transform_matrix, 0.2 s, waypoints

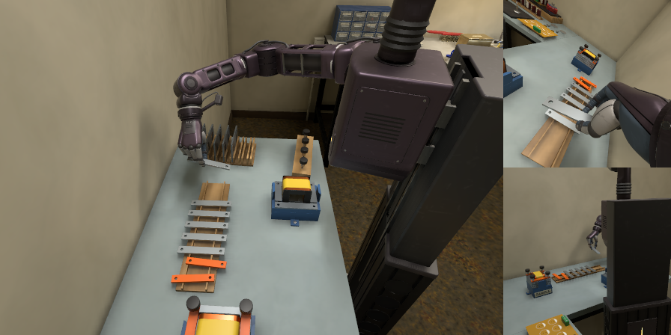R 447 40 156, -19 -2 -98, -29 96 4, 8, tips 13 25 104, 13 52 105, 6 38 52, -9 35 47, -18 35 43. Base. Camera 117 565 662, 25 -71 -66, -94 -34 1
matrix: -0.937 -0.293 -0.188 0.447 -0.295 0.955 -0.022 0.040 0.186 0.035 -0.982 0.156; gripper: 0.008; thumb: 0.013 0.025 0.104; index: 0.013 0.052 0.105; middle: 0.006 0.038 0.052; ring: -0.009 0.035 0.047; little: -0.018 0.035 0.043
base: 0.000 0.000 0.000

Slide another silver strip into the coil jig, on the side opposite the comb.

matrix: -0.937 -0.294 -0.189 0.447 -0.295 0.955 -0.021 0.040 0.187 0.036 -0.982 0.156; gripper: 0.000; thumb: 0.014 0.041 0.099; index: 0.015 0.038 0.100; middle: 0.006 0.038 0.053
